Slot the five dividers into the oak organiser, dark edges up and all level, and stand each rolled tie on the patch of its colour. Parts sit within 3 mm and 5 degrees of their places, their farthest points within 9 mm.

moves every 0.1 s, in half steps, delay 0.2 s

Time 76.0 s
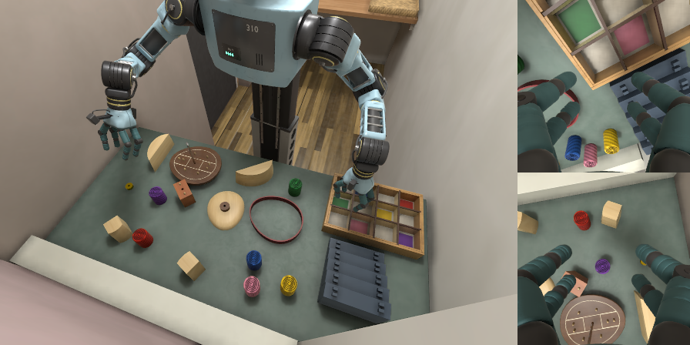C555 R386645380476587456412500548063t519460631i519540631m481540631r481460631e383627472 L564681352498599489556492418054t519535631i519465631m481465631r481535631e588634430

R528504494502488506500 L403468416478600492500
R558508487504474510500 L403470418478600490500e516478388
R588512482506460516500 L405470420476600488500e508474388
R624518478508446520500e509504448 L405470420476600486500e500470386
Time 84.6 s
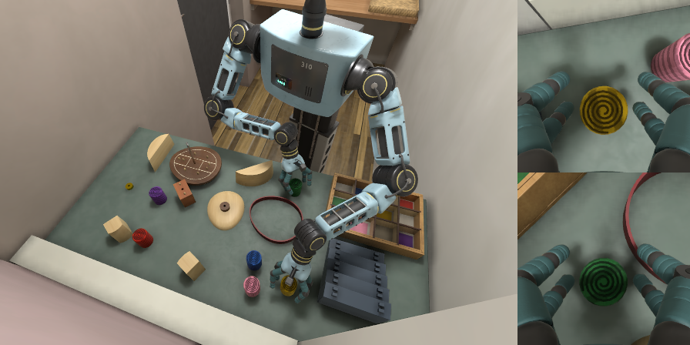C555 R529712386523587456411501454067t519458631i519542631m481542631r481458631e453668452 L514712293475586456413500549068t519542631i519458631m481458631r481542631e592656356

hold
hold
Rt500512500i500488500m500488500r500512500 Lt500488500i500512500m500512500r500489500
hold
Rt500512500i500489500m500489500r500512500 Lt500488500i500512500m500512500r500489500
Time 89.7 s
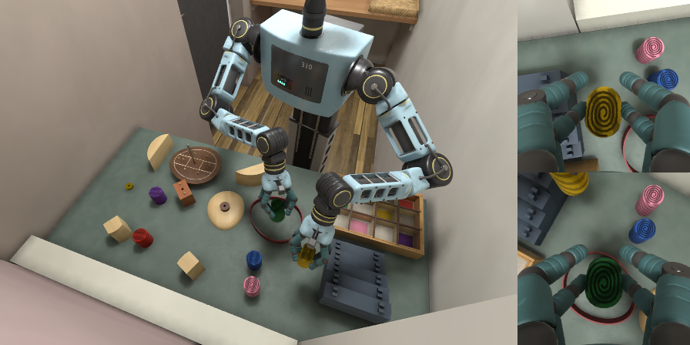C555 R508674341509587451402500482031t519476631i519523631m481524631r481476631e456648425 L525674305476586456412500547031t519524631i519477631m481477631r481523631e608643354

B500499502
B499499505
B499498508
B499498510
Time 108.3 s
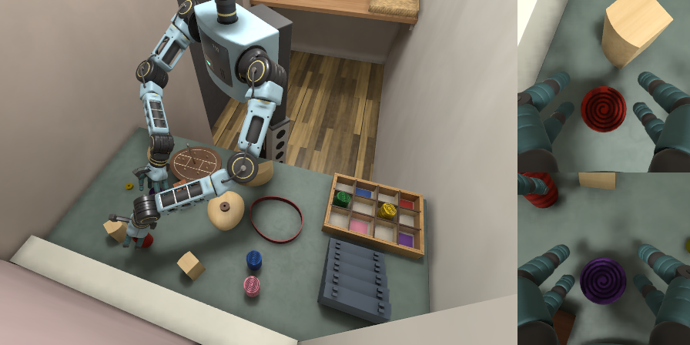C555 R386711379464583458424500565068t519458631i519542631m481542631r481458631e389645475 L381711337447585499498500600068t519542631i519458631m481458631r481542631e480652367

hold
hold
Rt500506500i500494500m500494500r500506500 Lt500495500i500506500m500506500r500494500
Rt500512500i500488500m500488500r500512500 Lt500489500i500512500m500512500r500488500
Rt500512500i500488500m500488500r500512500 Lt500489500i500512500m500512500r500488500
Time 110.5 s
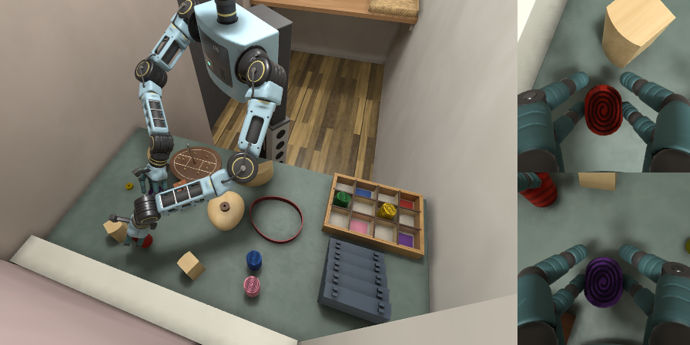C555 R386708379464583457424500565030t519476631i519523631m481525632r481475632e387643475 L381708337447585499498500600031t519524631i519477631m481475632r481525631e481651367

R492358510500498500500 L504364518500498500500m500504499
R478352520500496500500r500503499 L507358536r500496499
R459356531500494500500m500497499 L511362558500494500500m500504499
R425392555500488500500m500497499r500503499 L518390594500492500500r500496499
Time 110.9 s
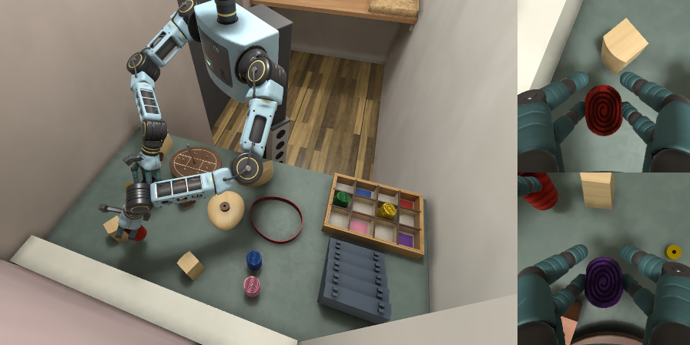C555 R384685380464583457423501564031t519476631i519523631m481525631r481476631e381635477 L382686339447585498497500600031t519524631i519477631m481476631r481524631e484647363

R393432574502484500500 L526422628500488500500m500504499
R379468584502482500500m500497499 L531458657500486498500r500496499
R383486582500482500500 L533480671502484498500m500504499
R409494564500486500500 L535494675502484498500r500496499e500534522
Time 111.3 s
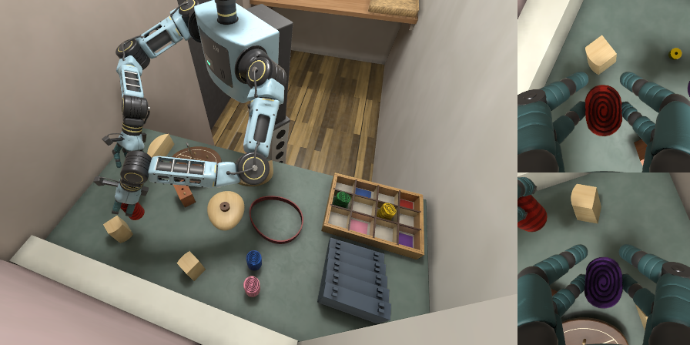C555 R371674389467583455419500559031t519476631i519523631m481524631r481476631e371629489 L385674355447584495492501600031t519524631i519477631m481476631r481524631e489646361

R437498547500490502500 L537498673502484500500m500504499e488538528
R466498525m500497500 L535500659502486500500e477538532
L532500639502488500500r500496499e471534532
L522498606502492500500
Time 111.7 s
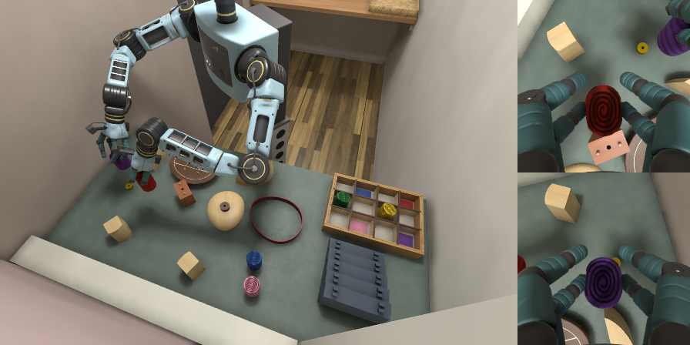C555 R359674397470583453415500553031t519476631i519523631m481524631r481476631e367628500 L390674381448585490483501599031t519524631i519477631m481476631r481524631e489651364

L515498574502494500500
L509498544
R502500502
hold
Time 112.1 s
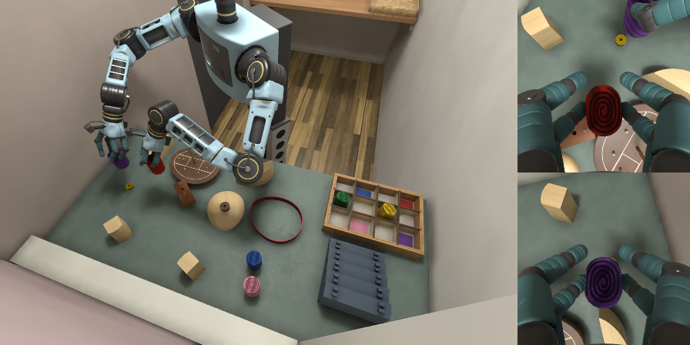C555 R358674398470583453415500553031t519476631i519523631m481524631r481476631e367628500 L393674395448585488479500598031t519524631i519477631m481476631r481524631e485654368

hold
R502498502
Lr500496500
hold
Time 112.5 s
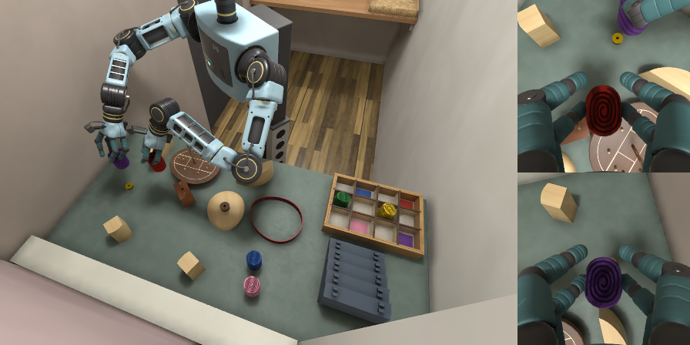C555 R358674398470583453415500553031t519476631i519523631m481523631r481476631e367628500 L394674396448585489479500598031t519524631i519477631m481476631r481523631e485655368

Lm500504500
hold
R502498500 L502500500
Lr500497499
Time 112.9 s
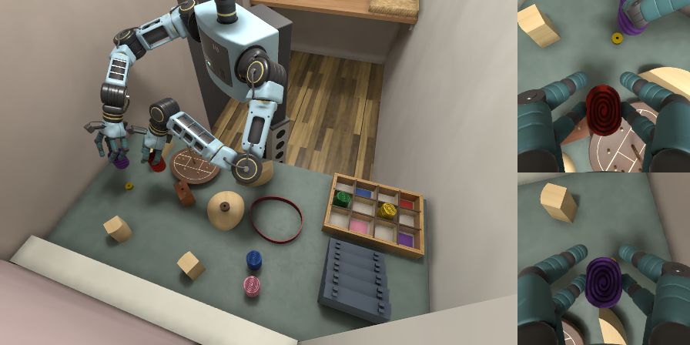C555 R358674398470583453415500553031t519476631i519523631m481523631r481476631e367628500 L393674396448585489479500598031t519524631i519477631m481477631r481523632e485655368

Lm500503499
Rm500498499
hold
hold
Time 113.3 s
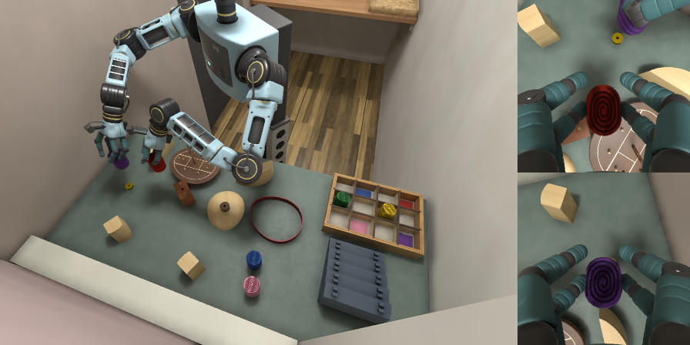C555 R358674398470583453415500553031t519476631i519523631m481524631r481476631e367628500 L393674396448585489479500598031t519524631i519477631m481477631r481523631e485655368

B500500502
B500502506
B500504513
R504498500 Lm500502499r500498499 B499507520
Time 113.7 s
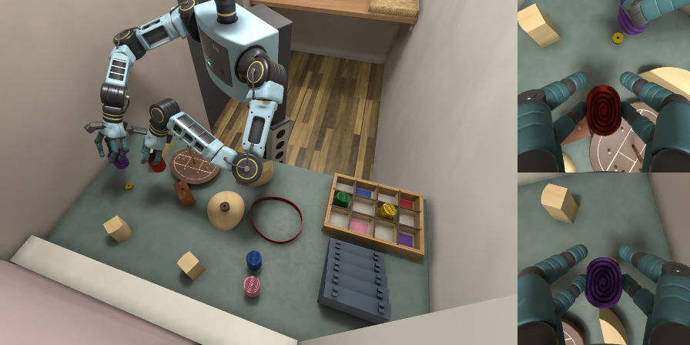C555 R359674397470583452415500553031t519476631i519523631m481524631r481476631e367628499 L394674395448585488478500598031t519524631i519477631m481477631r481523631e486655368

B499509528
B499512534
B499513541
B498515547
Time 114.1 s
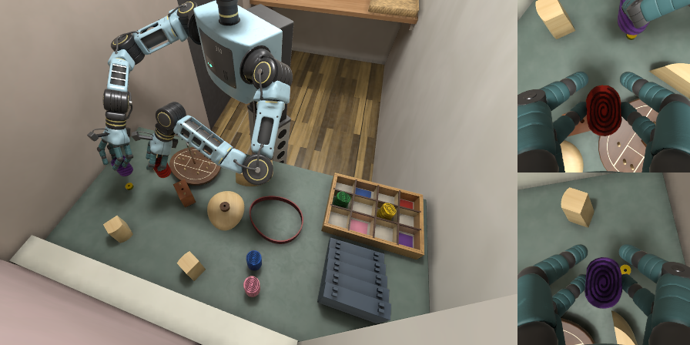C555 R368674385474583450411500546031t519476631i519523631m481524631r481476631e368628488 L403674386449585484471500596031t519524631i519477631m481476631r481524631e497654366

B498517553
B498519558
B498521563
B497522567
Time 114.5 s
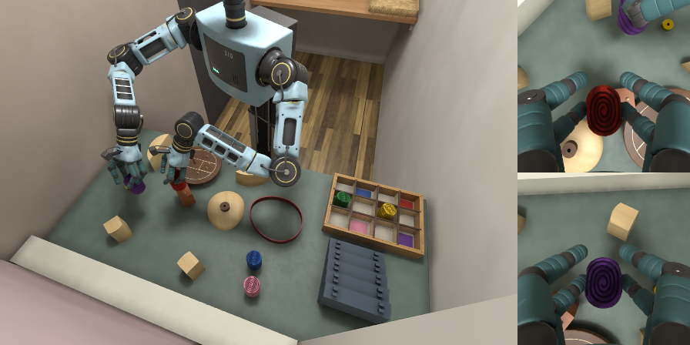C555 R392674361483583447404500530031t519476631i519523631m481524631r481476631e373628465 L426674368453585476454500589031t519524631i519477631m481476631r481524631e518655365

B497523572
B497524576
B497526579
B496527581
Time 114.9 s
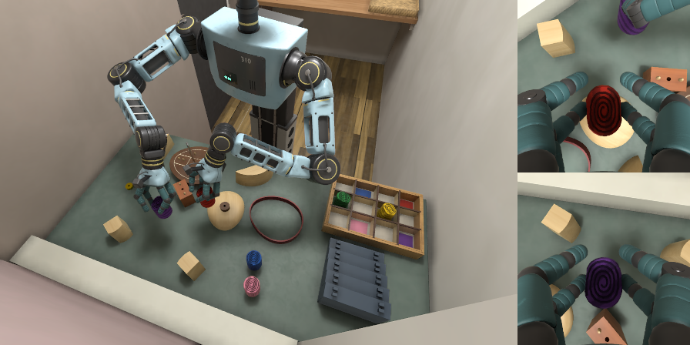C555 R421674340493583444401500511031t519476631i519523631m481524631r481476631e385628436 L454674353458585467439500579031t519524631i519477631m481476631r481524631e548655368

B496527584
B496527586
B496528586
Rm500497500 B496528586
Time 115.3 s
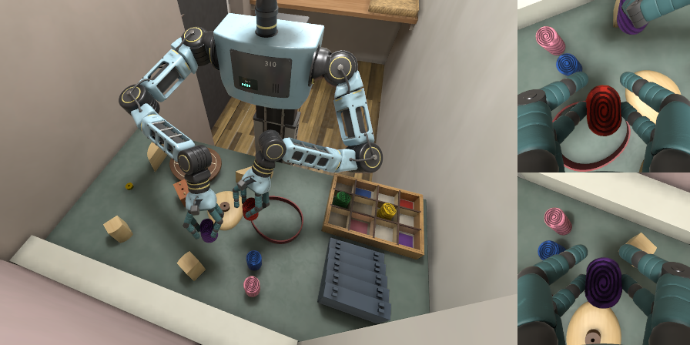C555 R465674321507583445401500487031t519476631i519523631m481524631r481476631e406628406 L494674342467585458421500562031t519524631i519477631m481476631r481524631e581655380

B496528586
B496527586
B496527584
B497526582
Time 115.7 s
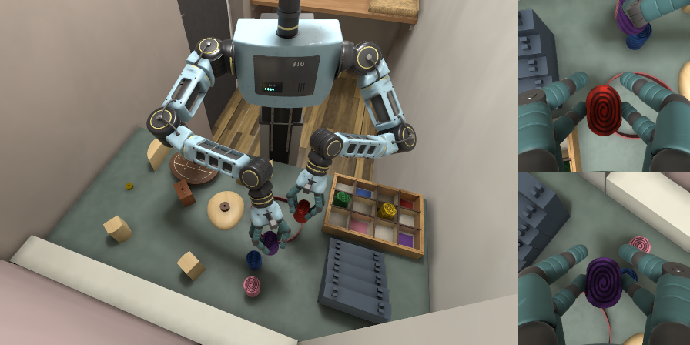C555 R514674314521583448408500462031t519476631i519523631m481523631r481476631e436628381 L536674342479585451408500540031t519524631i519477631m481476631r481524631e611655401

B497526579
B497525576
Rm500498499 B497524572
Lm500502500 B497522568
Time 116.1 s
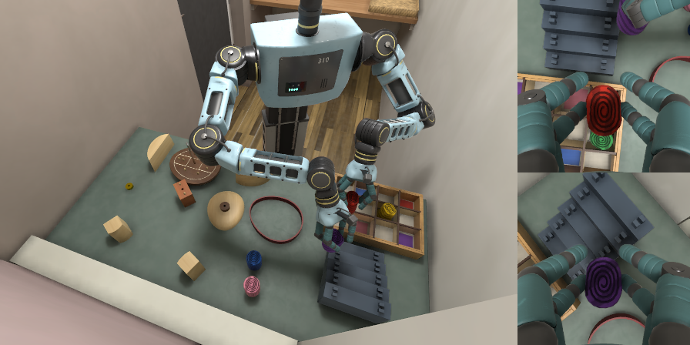C555 R559674319533583455419500441031t519476631i519523631m481523631r481476631e468628365 L574674351491585448401500517031t519524631i519477631m481476631r481524631e634655426

B497520563
B498519558
B498517553
Rm500498500 B498515548
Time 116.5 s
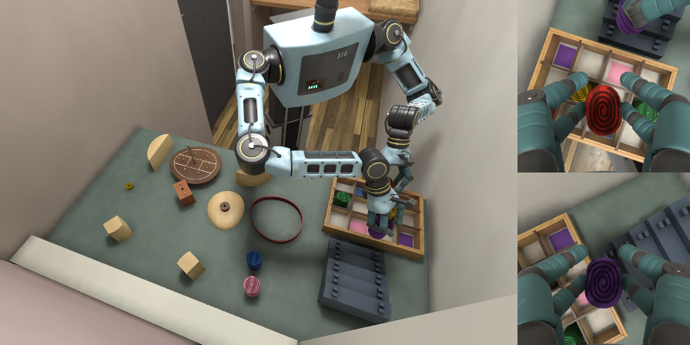C555 R594674331541583461432500427031t519476631i519523631m481524631r481476631e495628359 L603674365501585447400500498031t519524631i519477631m481476631r481524631e647655449

B499513541
B499511534
B499509528
Lm500503499 B499507521
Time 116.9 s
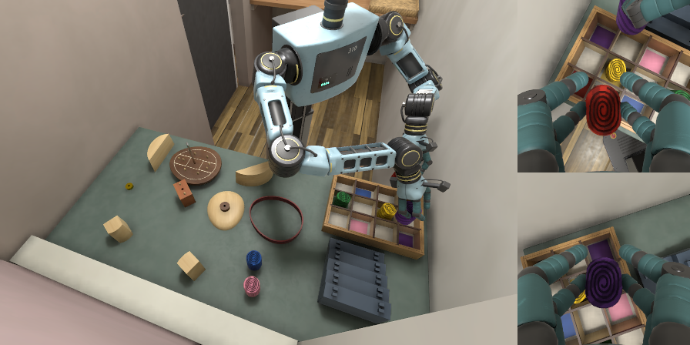C555 R618674343545583467442500418031t519476631i519523631m481524631r481476631e514628357 L622674378508585448401500484031t519524631i519477631m481476631r481524631e653654466

B500505514
hold
hold
hold
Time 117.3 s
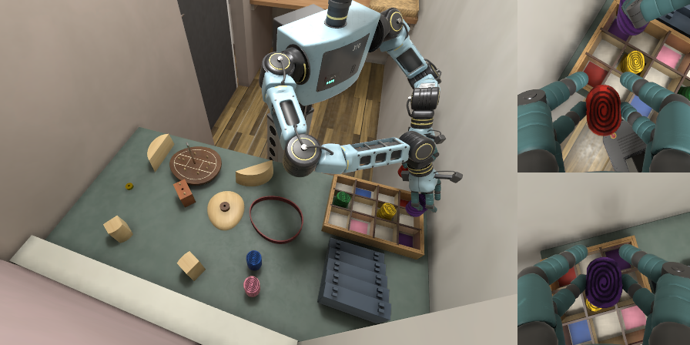C555 R623674347547583469445499416031t519476631i519523631m481524631r481476631e521628357 L626674382510585448402500481031t519524631i519477631m481476631r481524631e655655472

hold
Rm500497499
hold
hold
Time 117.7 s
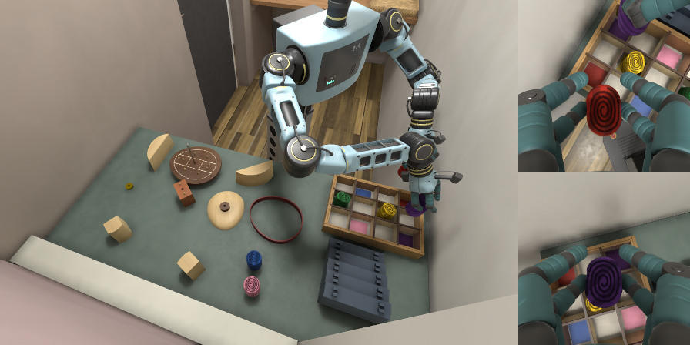C555 R623674346547583469445500417031t519476631i519523631m481524631r481476631e521628357 L625674381510585448402500481031t519524631i519477631m481476631r481524631e655655472

hold
hold
hold
hold
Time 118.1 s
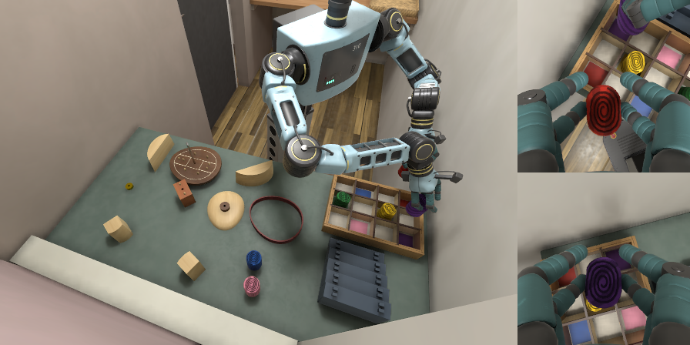C555 R623674346547583469445500417031t519476631i519523631m481523631r481476631e521628357 L626674381510585448402500481031t519524631i519477631m481476631r481524631e655655472

hold
R500500490500502500500 L504500496502490500500
R502504476500504500500m500498499 L510500486502478500500
R507516456500506500500 L523506468504458502500e487494452
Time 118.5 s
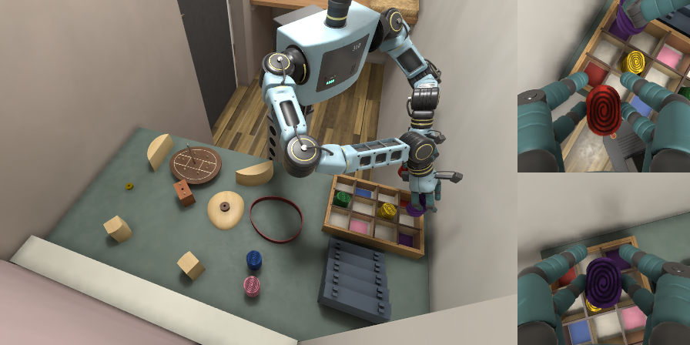C555 R623674346547583469445500417031t519476631i519523631m481523631r481476631e521628357 L626674381511585448402500480031t519524631i519477631m481476631r481524631e655655472

R509532440500508500500 L533512453504438502500e489478432
R509554436500508500500m500498500r500502500 L543530439502420500500e491464418
R509572444500508500500 L547550435498414498500e487456416
R505586458 L541574447496426496500m500502499e487464432
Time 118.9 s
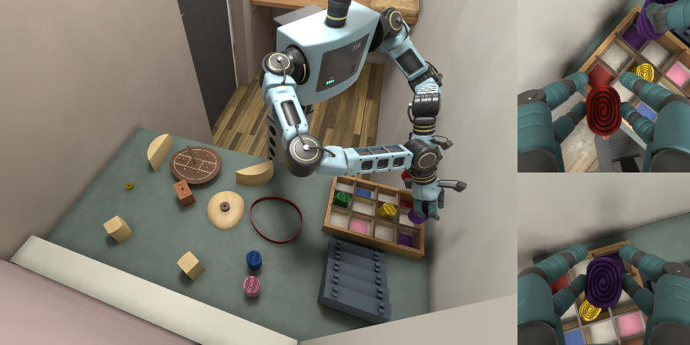C555 R624678338545583468442500419031t519476631i519523631m481524631r481476631e523629358 L631676375523586455412500453031t519524631i519477631m481476631r481524631e653652463

R502594474 L531592463494446494500e491472454
R500596488 L518604480496468496500e496480472
R498594498 L510608492m500502500r500498500e500484484
R498588502r500503499 L506606500e500490490
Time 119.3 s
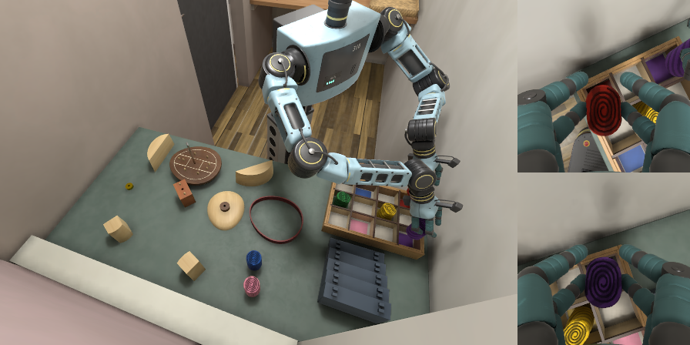C555 R625692332544583467440500420031t519476631i519523631m481524631r481476631e526634361 L636689367539585465432500426031t519524631i519477631m481476631r481524631e651647454

R498582502 L502598502e498494492
R498566502 L500580504e496498492
R498550502 L498556504e496498492
R496530504 L498532504e496498494
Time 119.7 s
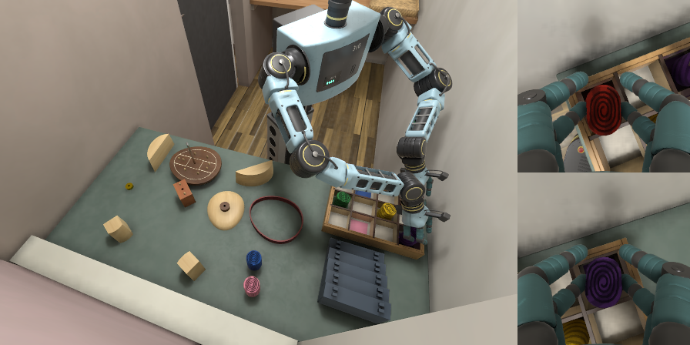C555 R626706332544583467440500420031t519476631i519523631m481524631r481477631e528640364 L637705367540585465434500425031t519524631i519477631m481476631r481524631e651646452

hold
hold
hold
hold
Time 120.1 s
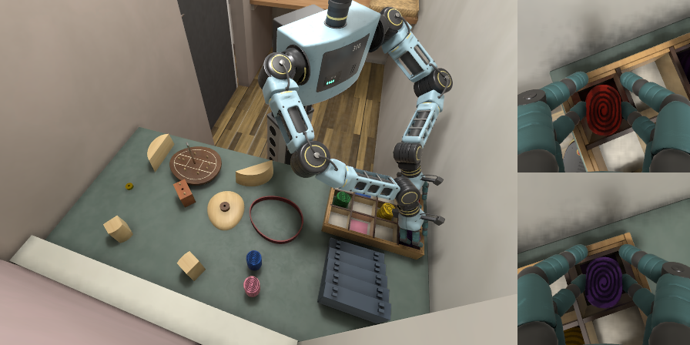C555 R625709332544583466440500420031t519476631i519523631m481524631r481477631e529641365 L637709367540585465434500425031t519524631i519477631m481476631r481524631e651646452

Rt500494500i500507500m500504499r500495499 Lt500506500i500493500m500496499r500504499
R500494502t500488500i500512500m500512499r500488499 L500496502t500511500i500488500m500489499r500511499
R500484502t500490500m500513499r500486499 L498484502m500487499r500513499
R498466502m500509500r500491500 L498470502m500491500r500509500
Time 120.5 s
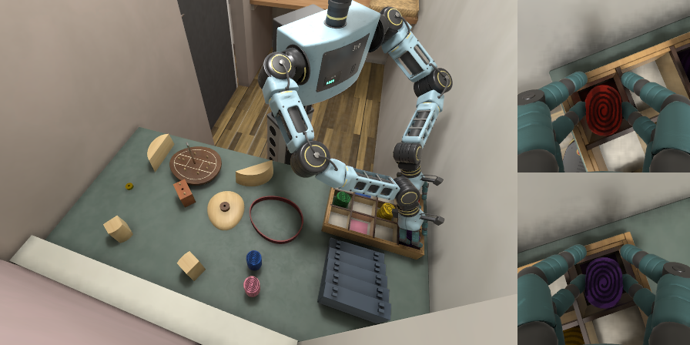C555 R625709332544583466440500420046t519468631i519530631m481530631r481470630e529641365 L637709367540585465434500425046t519531631i519469631m481471630r481530631e651646452

R496438502m500503500r500497500 L498442502r500503500
R494410500500502500500m500500501r500500501 L492414504500504500500m500499500
R488392498 L474392510500514500500m500500501
R480388496502504502500 L448388517502530500500
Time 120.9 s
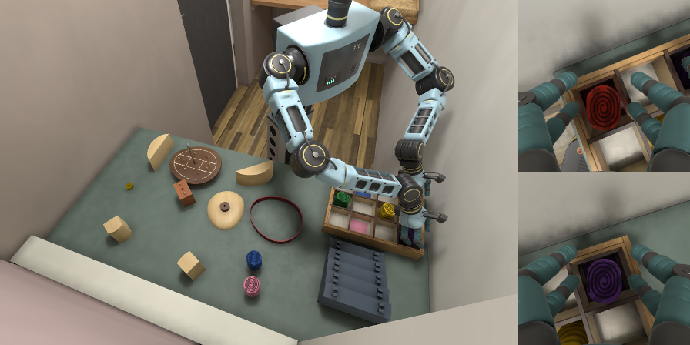C555 R625702332544583466440500420053t519465631i519535631m481536631r481464630e527638363 L637702367540585465434500425053t519535631i519465631m481464631r481536631e653643452

R472412494502504502500 L408410526502550500500m500501500
R470442493504506504500 L375440536502570500500m500501500
R476470494502504502500 L351468543502582500500
L341486545504588500500
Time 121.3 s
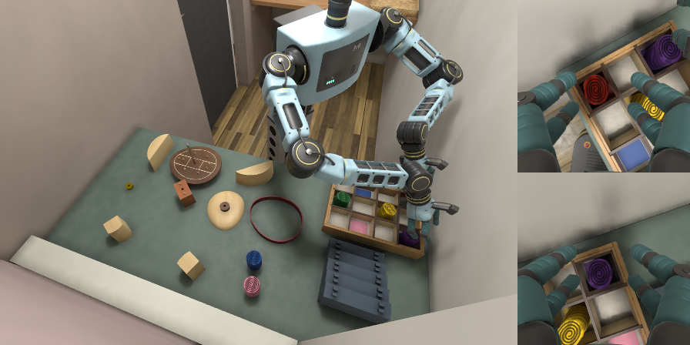C555 R622687331543584466438500421053t519465631i519535631m481535631r481465631e522632359 L625688370531585457419500441053t519535631i519465631m481465631r481535631e656638453

R494494500 L339494547504590500500
L343498545504590502500
L359500542502580502500
L379500536500568502500
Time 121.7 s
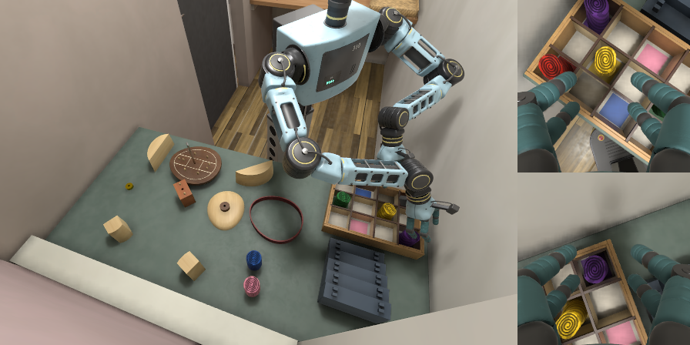C555 R620686330542584466437500422053t519465631i519535631m481535631r481465631e521631358 L598686377506586449400501490054t519535631i519465631m481465631r481535631e656638451

L410500526498552502500
L438500519498536502500
L466500511
L482500508500510502500
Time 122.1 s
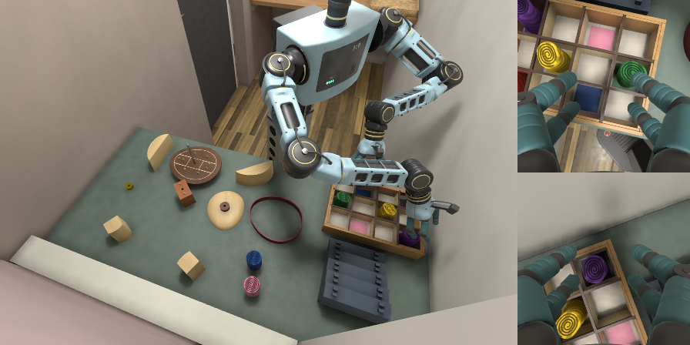C555 R620686330542584466437500422053t519465631i519535631m481535631r481465631e521631358 L584686381492585449402501518054t519535631i519465631m481465631r481535631e654638449

hold
hold
hold
hold
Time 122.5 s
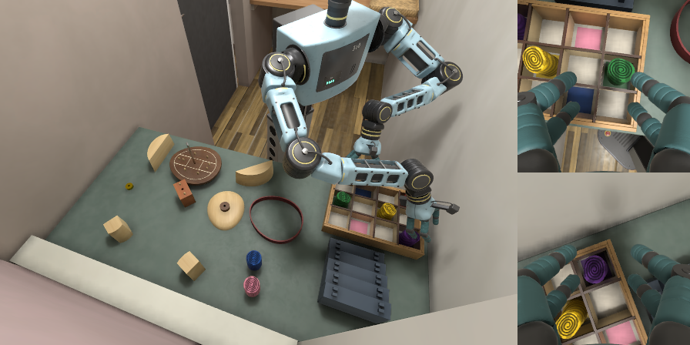C555 R620686330542584466437500422053t519465631i519535631m481535631r481465631e521631358 L582686382489585449402500521054t519535631i519465631m481465631r481535631e653638449

hold
B501499494
B503498484
B505496472
L498500498 B507494461
B509493451
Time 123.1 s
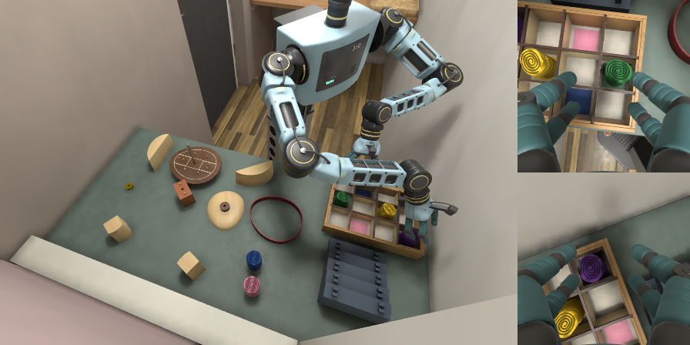C555 R616686327541584465435500424053t519465631i519535631m481535631r481465631e516631358 L580686380488585449403500524054t519535631i519465631m481465631r481535631e652638443

B511492442
B513491434
B514489428
B514488424
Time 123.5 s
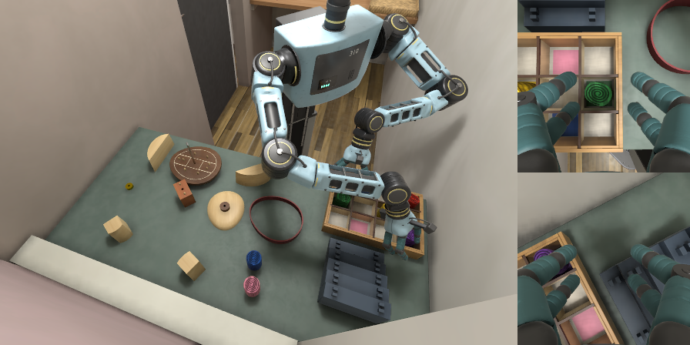C555 R589686311534584458422500437053t519465631i519535631m481535631r481465631e498631359 L562686369479585453409500540054t519535631i519465631m481465631r481535631e646638420

B514488421
B514488419
B514488420
B514489423
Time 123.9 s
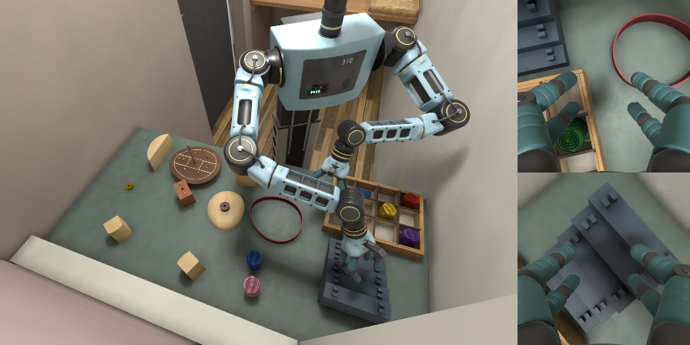C555 R555686298525584452411500454053t519465631i519535631m481535631r481465631e472631365 L541686360470586458419500558054t519535631i519465631m481465631r481535631e630638390

B513490428
B512490433
B511491441
B510493449
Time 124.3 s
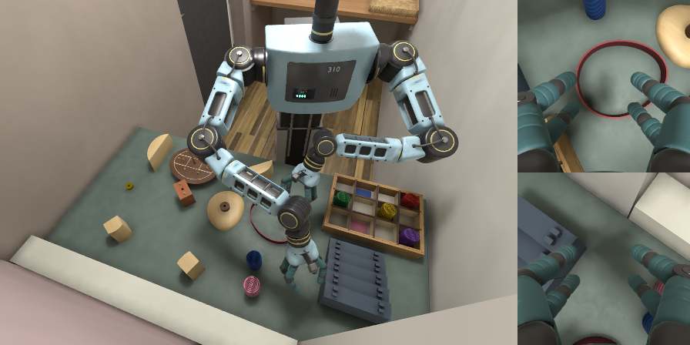C555 R516686293514584448403500475053t519465631i519535631m481535631r481465631e450631376 L516686357461586465433500575054t519535631i519465631m481465631r481535631e610638367

B508494459
B505496470
B503497482
hold
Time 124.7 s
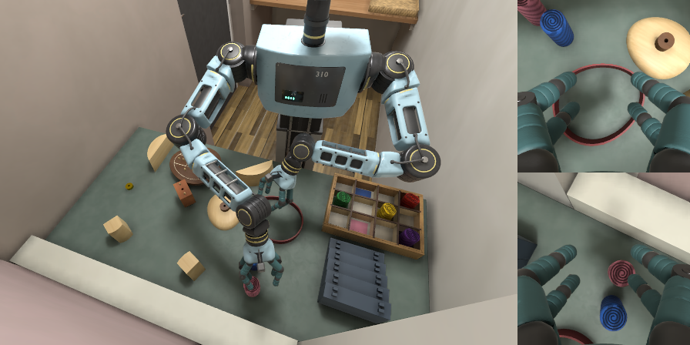C555 R490686294506584446401500489053t519465631i519535631m481535631r481465631e439631385 L499686357457586471445500583054t519535631i519465631m481465631r481535631e596638355

hold
hold
hold
hold
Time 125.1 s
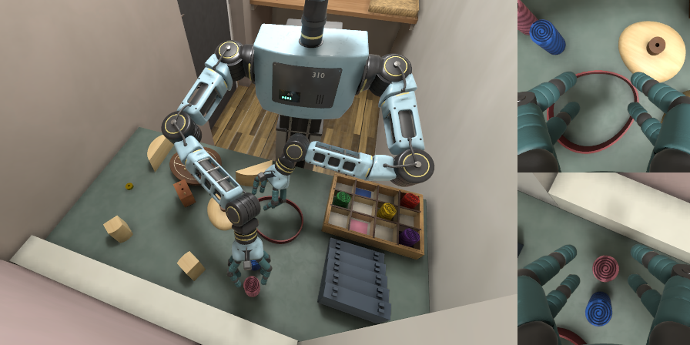C555 R487686295505584446400500491053t519465631i519535631m481535631r481465631e438631386 L497686358456586472446500584054t519535631i519465631m481465631r481535631e595638354

hold
hold
hold
R502500502t500499500i500501500m500501500r500499500
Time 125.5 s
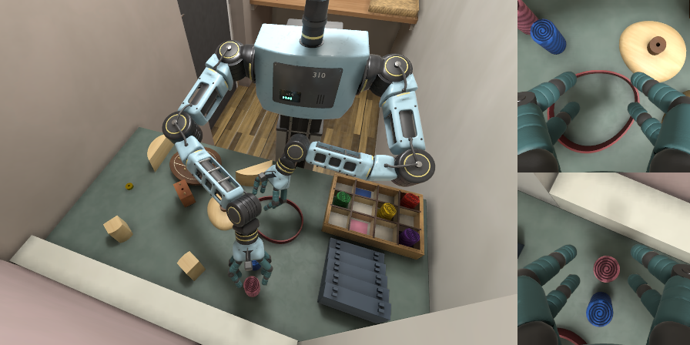C555 R487686295505584446400500491053t519465631i519535631m481535631r481465631e438631386 L497686358456586472446500584054t519535631i519465631m481465631r481535631e595638354

R500512500t500493500i500507500m500507500r500493500
R500532496t500493500
R496564492
R496592488
R496608488500502500500t500499500
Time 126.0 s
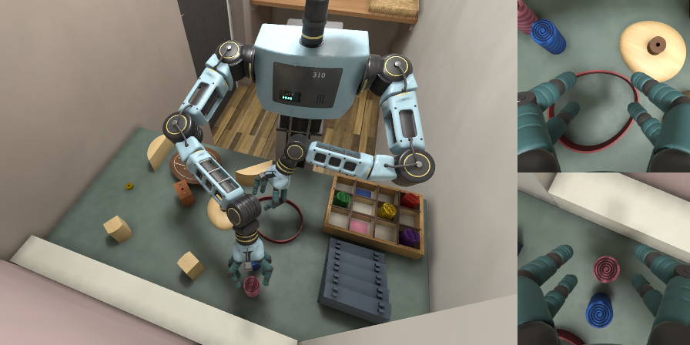C555 R487689294505584446400500491064t519459631i519540631m481541631r481459631e439633385 L497686358456586472446500584054t519535631i519465631m481465631r481535631e595638354

R498608490
R498588496
R500564500
R500538502
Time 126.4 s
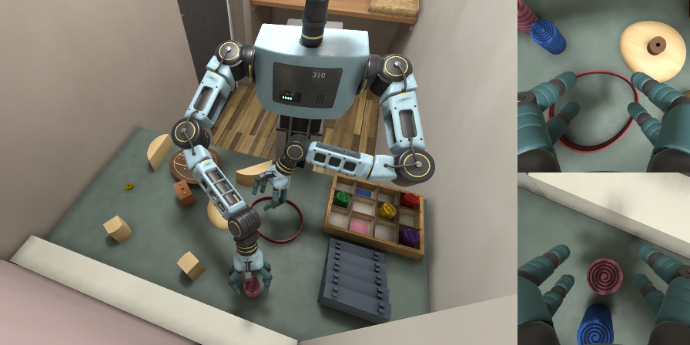C555 R486706292505584447400500492067t519458631i519541631m481542631r481458631e445639385 L497686358456586472446500584054t519535631i519465631m481465631r481535631e595638354

hold
hold
hold
hold
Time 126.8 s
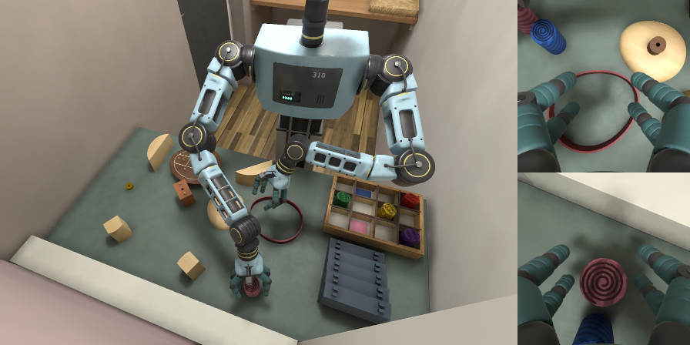C555 R486711292505584446400500492067t519458631i519541631m481542631r481458631e447641385 L497686358456585472446500584054t519535631i519465631m481465631r481535631e595638354

hold
Rt500512500i500487500m500489500r500512500
hold
Rt500512500i500488500m500489500r500512500
Rt500507500i500490500m500488500r500511500
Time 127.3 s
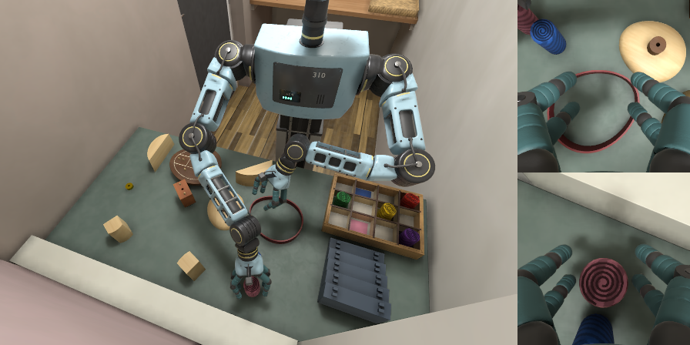C555 R486711292505584446400500492051t519467631i519534631m481535631r481465631e447641385 L497686358456586472446500584054t519535631i519465631m481465631r481535631e595638354

Rt500508499i500489498m500488498r500512498
Rt500504500i500496500m500495499r500505499
Rt500505499i500493499m500491498r500509498
Rt500514496i500480494m500476493r500523493
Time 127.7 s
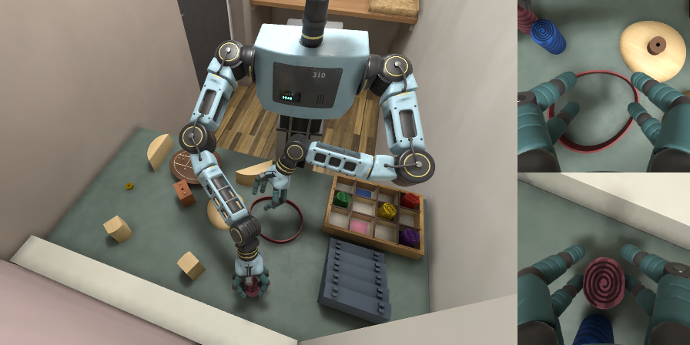C555 R486711292505584446400500492031t519476631i519523630m481527631r481473631e447641385 L497686358456586472446500584054t519535631i519465631m481465631r481535631e595638354

Rt500502500i500497500m500495499r500505499
Rt500496502i500506502m500500501r500500501
Rt500492502i500512503m500502501r500498501
Rr500500501
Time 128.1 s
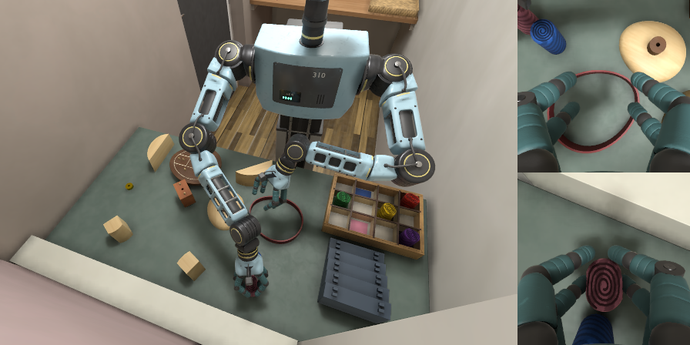C555 R486711292505584446400500492023t519479631i519518630m481525631r481475631e447641385 L497686358456586472446500584054t519535631i519465631m481465631r481535631e595638354

hold
Rr500502500
Rm500497499r500503499
Rm500496499r500504499
